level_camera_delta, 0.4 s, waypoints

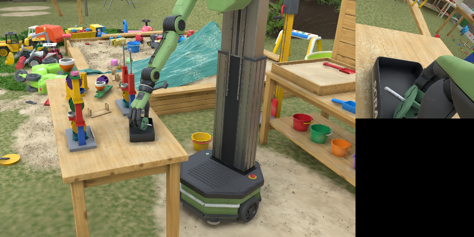R -154 728 1537, 0 100 -3, -47 -3 -88, 38, tips 16 18 124, 20 72 125, 4 69 124, -12 79 122. Base. Camera 776, 1 42 91, 100 -1 0

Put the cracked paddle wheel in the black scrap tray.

R499509498501500500485t500516498i500489498m500499500r500495499 B500500500
